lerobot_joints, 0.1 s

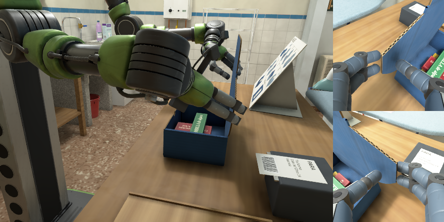R joints 23 25 69 66 -107 17, 680 -255 1028, 66 54 -52, 64 -77 1, 21, tips 0 -19 145, 12 19 146, -12 19 146. L joints 5 23 73 67 -99 24, 681 80 1028, 57 -63 -53, -74 -67 0, 22, tips 0 20 145, 12 -20 146, -12 -20 146. Torso joints 740. Base. Camera 666 -734 1206, -22 90 -37, 97 25 3
{"right_j1.pos": 23.0, "right_j2.pos": 25.0, "right_j3.pos": 69.4, "right_j4.pos": 66.3, "right_j5.pos": -107.4, "right_j6.pos": 17.5, "right_grip.pos": 16, "right_thumb_x.pos": 0.0, "right_thumb_y.pos": -18.9, "right_thumb_z.pos": 145.0, "right_index_x.pos": 11.5, "right_index_y.pos": 18.5, "right_index_z.pos": 146.2, "right_middle_x.pos": -11.5, "right_middle_y.pos": 19.2, "right_middle_z.pos": 146.0, "left_j1.pos": 5.2, "left_j2.pos": 22.6, "left_j3.pos": 73.2, "left_j4.pos": 66.6, "left_j5.pos": -99.2, "left_j6.pos": 23.8, "left_grip.pos": 18, "left_thumb_x.pos": 0.0, "left_thumb_y.pos": 19.6, "left_thumb_z.pos": 144.9, "left_index_x.pos": 11.5, "left_index_y.pos": -19.9, "left_index_z.pos": 146.2, "left_middle_x.pos": -11.5, "left_middle_y.pos": -19.9, "left_middle_z.pos": 146.1, "t1.pos": 740.1, "forward.pos": 0.0, "left.pos": 0.0, "turn_left.pos": 0.0}

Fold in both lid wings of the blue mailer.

{"right_j1.pos": 23.0, "right_j2.pos": 24.9, "right_j3.pos": 69.4, "right_j4.pos": 66.3, "right_j5.pos": -107.5, "right_j6.pos": 17.5, "right_grip.pos": 16, "right_thumb_x.pos": 0.0, "right_thumb_y.pos": -17.7, "right_thumb_z.pos": 145.7, "right_index_x.pos": 11.5, "right_index_y.pos": 17.1, "right_index_z.pos": 146.9, "right_middle_x.pos": -11.5, "right_middle_y.pos": 18.5, "right_middle_z.pos": 145.9, "left_j1.pos": 5.1, "left_j2.pos": 22.7, "left_j3.pos": 73.2, "left_j4.pos": 66.6, "left_j5.pos": -99.3, "left_j6.pos": 23.8, "left_grip.pos": 14, "left_thumb_x.pos": 0.0, "left_thumb_y.pos": 18.3, "left_thumb_z.pos": 144.7, "left_index_x.pos": 11.5, "left_index_y.pos": -18.1, "left_index_z.pos": 146.1, "left_middle_x.pos": -11.5, "left_middle_y.pos": -18.2, "left_middle_z.pos": 145.9, "t1.pos": 740.1, "forward.pos": 0.1, "left.pos": 0.0, "turn_left.pos": 0.0}
